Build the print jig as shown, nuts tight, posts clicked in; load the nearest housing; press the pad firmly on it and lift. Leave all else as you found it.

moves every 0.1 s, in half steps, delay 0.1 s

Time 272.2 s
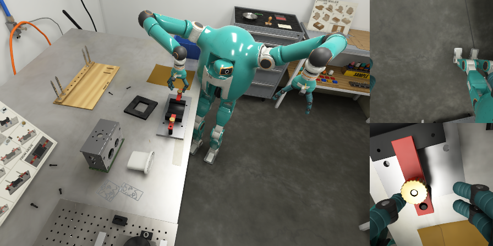C549 R505704494500600500406500534054t500461646i512532647m488533647e457629548 L633657422500600500414500550126t500575645i512426647m488426647e681608479

Rt500501500
R500500500t500503500
R497500492500498500500t500504500
R492502479502494499500t500505500
R484502472500490500500t500506500
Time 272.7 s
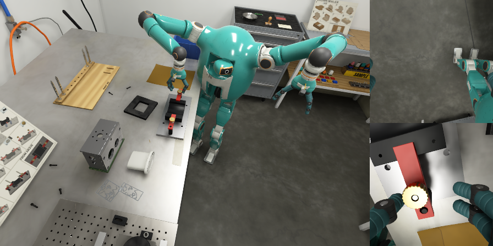C549 R504704492500600500406500533055t500461646i512532647m488533647e457629548 L633657422500600499414500550126t500575645i512426647m488426647e681608479

R477502475500488500500t500507499
R472500486500488500500t500507499
R469500495500490500500t500508499
R469500505500490500500t500508499
R475502516500488500500t500508499
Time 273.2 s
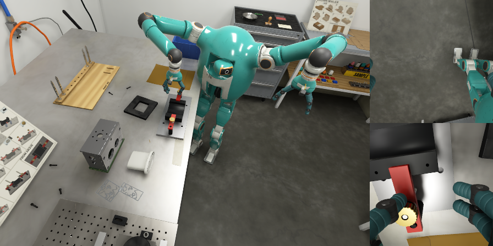C549 R498704487500600500403500524052t500464646i512532647m488533647e456631547 L633657422500600500414500550126t500575645i512426647m488426647e681608479

R485502526500488500500t500506499
R494502532500488500500
R504502529500486500500t500499500
R513500525500486500500t500497501
R520500517500488500500t500495501e504492502
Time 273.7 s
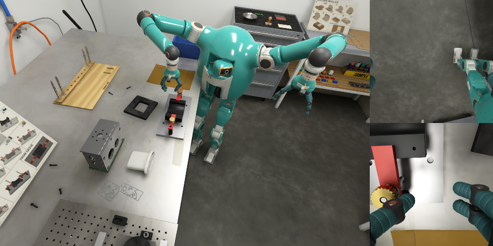C549 R495704494500600499401500513043t500473644i512532647m488533647e454632554 L633657422500600500414500550126t500575645i512426647m488426647e681608479

R524500509500490500500t500494501
R529500499500488500500t500492501
R531502487502488499500t500490502
R528502474500488500500t500489502
R519500461498490501500t500490502
